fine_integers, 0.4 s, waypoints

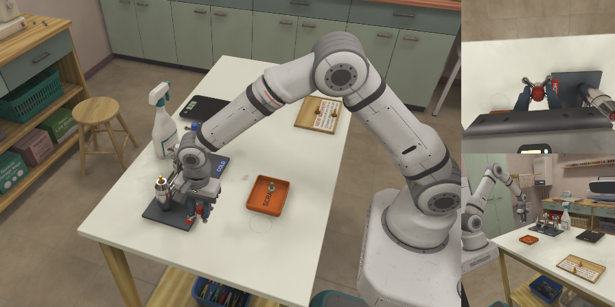R 606 148 109, 1 0 -100, 100 5 1, 31. Base. Camera 279 728 900, 28 -70 -66, -93 -36 -1
60602,14759,10885,21664,22718,84,3103,0,0,0

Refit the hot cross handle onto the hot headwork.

70263,11700,17102,16199,26864,92,1735,4,-1,1
